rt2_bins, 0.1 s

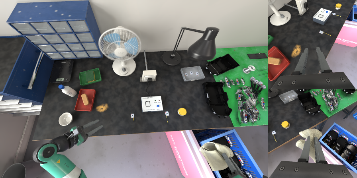R 116 -465 930, 54 -32 -78, -56 -83 -5, 13. L 273 206 898, 43 -51 -74, -76 -65 0, 30. Base. Head 0 69. Camera 256 0 1511, 36 0 -93, 0 -100 0

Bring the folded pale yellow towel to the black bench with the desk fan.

0 128 128 128 128 127 129 224 128 128 128 128 128 128 159 123 150 134 128 128
